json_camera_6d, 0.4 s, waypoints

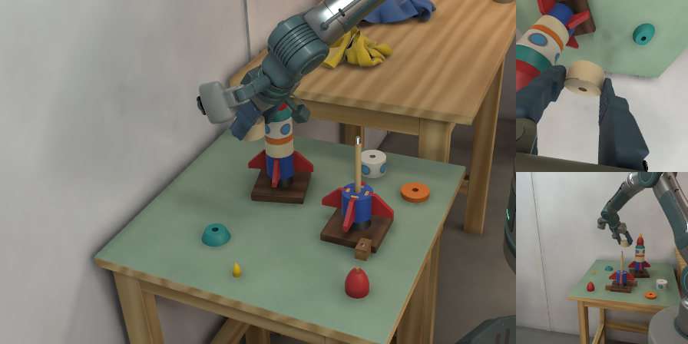R -33 -79 1286, -39 48 79, -67 44 -60, 56. Base. Camera 823, -7 -84 -54
{"arm": {"position": [-0.033, -0.079, 1.286], "rotation": [0.631, 0.761, -0.151, -0.670, 0.437, -0.600], "gripper": 0.056}, "base": [0.000, 0.000, 0.000]}

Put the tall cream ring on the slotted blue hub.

{"arm": {"position": [0.105, -0.088, 1.196], "rotation": [0.634, 0.758, -0.157, -0.673, 0.439, -0.595], "gripper": 0.046}, "base": [0.000, 0.000, 0.000]}
